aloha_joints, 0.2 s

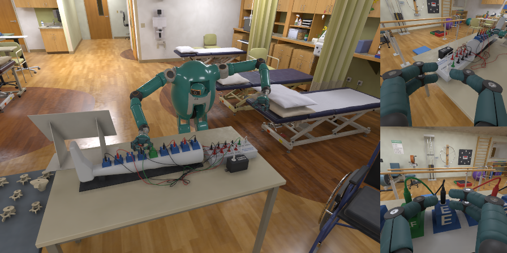R joints 42 70 -52 71 -59 -32 -128, 669 -556 170, 98 -20 2, -20 -98 5, 17, tips 0 -18 129, 12 16 130, -12 17 130. L joints 78 101 -93 110 -141 -23 -42, 525 310 252, 69 -67 -28, -70 -72 -1, 19, tips 0 19 130, 12 -17 130, -12 -17 130. Torso joints 473. Base. Camera 1743 -628 912, -83 28 -49, 31 95 2
[1.366, 1.756, -1.622, 1.914, -2.458, -0.401, -0.742, 0.15, 0.000, 0.019, 0.130, 0.012, -0.017, 0.130, -0.012, -0.017, 0.130, 0.735, 1.224, -0.912, 1.244, -1.035, -0.567, -2.232, 0.14, 0.000, -0.018, 0.129, 0.012, 0.016, 0.130, -0.012, 0.017, 0.130, 0.473, 0.000, 0.000, 0.000]

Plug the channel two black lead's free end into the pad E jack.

[1.364, 1.753, -1.624, 1.911, -2.458, -0.402, -0.742, 0.15, 0.000, 0.019, 0.130, 0.012, -0.018, 0.131, -0.012, -0.017, 0.131, 0.646, 1.414, -0.912, 1.502, -0.864, -0.551, -2.306, 0.16, 0.000, -0.019, 0.130, 0.012, 0.017, 0.130, -0.012, 0.018, 0.131, 0.473, 0.000, 0.000, 0.000]
